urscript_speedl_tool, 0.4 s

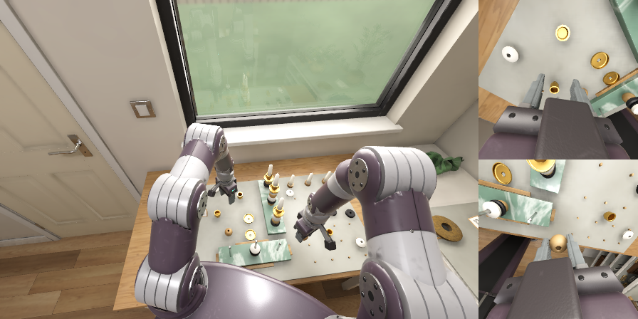R 238 720 281, 1 100 -1, 86 -1 50, 34. L -55 792 487, 1 100 -2, 65 -2 -76, 54. Base. Camera 907, 0 74 67, 100 0 0

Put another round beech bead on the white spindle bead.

speedl(in_tool([0.123, -0.198, -0.035, -0.01, 0.00, 0.08]), a=5) # right
rq_move(191) # right
speedl(in_tool([0.020, -0.219, 0.060, 0.00, 0.00, 0.00]), a=5) # left
rq_move(109) # left
set_base([0.000, 0.000, 0.000])
